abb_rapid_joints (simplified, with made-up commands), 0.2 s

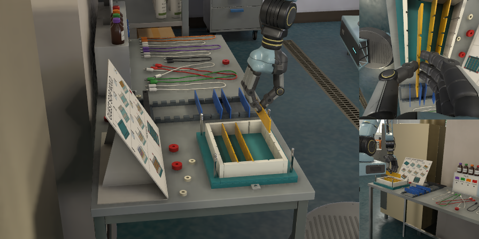R joints -31 27 7 132 -24 14 48, 474 301 1043, 14 5 -99, 97 20 15, 0, tips 0 -12 175, 30 9 178, 0 9 178, -30 9 178. Torso joints 665. Base. Camera 571 1829 1736, 9 -89 -44, -100 -9 -2
MoveAbsJ [-31.2,27.0,7.0,131.9,-24.2,14.2,48.5], v10, fine, tool0;
g_MoveTo 0.0;
Set_thumb [0.0,-12.5,174.9];
Set_index [30.3,8.7,177.8];
Set_middle [0.0,8.9,177.6];
Set_ring [-30.3,8.9,177.7];
Set_torso [664.6];
Set_base [0.0,0.0,0.0];

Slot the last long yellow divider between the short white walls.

MoveAbsJ [-37.3,30.9,4.9,128.3,-23.8,13.3,52.2], v300, fine, tool0;
Set_thumb [0.0,9.2,164.1];
Set_index [30.3,-2.5,173.4];
Set_middle [0.0,-1.7,173.4];
Set_ring [-30.3,-2.8,172.8];
